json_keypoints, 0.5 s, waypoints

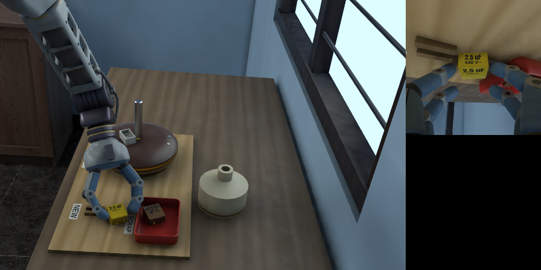R 644 298 860, 27 -58 -76, 91 42 1, 46, tips 19 -31 147, 18 31 146, -18 31 147, -18 -31 146. Camera 766 -454 1523, 5 85 -53, 100 -1 7
{"arm": {"points": [610.9, 368.3, 951.6, 613.9, 284.4, 859.8, 674.0, 311.9, 860.3], "thumb": [18.7, -30.7, 146.5], "index": [18.4, 31.4, 146.4], "middle": [-18.4, 30.8, 146.6], "ring": [-18.4, -30.6, 146.3]}}

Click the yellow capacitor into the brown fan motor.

{"arm": {"points": [610.9, 368.2, 952.1, 626.8, 290.3, 860.3, 661.1, 306.0, 860.6], "thumb": [18.7, -20.1, 146.5], "index": [18.4, 17.9, 146.4], "middle": [-18.4, 18.3, 146.6], "ring": [-18.4, -18.1, 146.3]}}
